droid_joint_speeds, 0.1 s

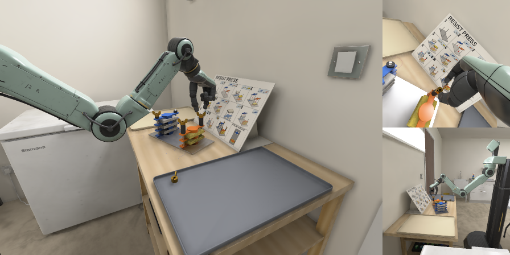R joints -3 41 95 10 -100 -11, 752 86 162, 0 0 -100, 95 32 0, 19, tips 20 30 148, 20 83 150, 8 52 89, -14 48 79. Torso joints 590. Base. Camera 389 -594 373, 39 84 -37, 90 -43 -2

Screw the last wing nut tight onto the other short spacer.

[0.06, -0.13, 0.44, -0.21, -0.27, 0.31, 0.83, 0.000, 0.000, 0.000, 0.000, 0.000, 0.000, 0.000, 0.000, 0.000, 0.000, 0.000, 0.000, 0.000, 0.000, 0.000, 0.00]
